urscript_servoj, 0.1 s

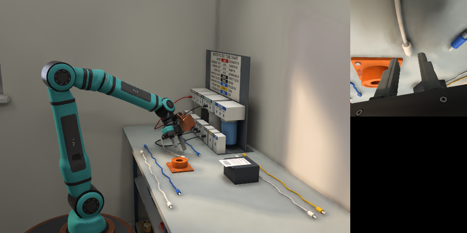R joints -14 -13 128 -39 64 99, 527 -13 48, 22 -53 -82, 93 38 0, 29. Camera -33 -1621 623, 30 92 -24, 95 -31 0
servoj([-0.2442, -0.2192, 2.2391, -0.6751, 1.1234, 1.7289])
rq_move(187)

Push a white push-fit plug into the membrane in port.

servoj([-0.2519, -0.1929, 2.2794, -0.7631, 1.0960, 1.8199])
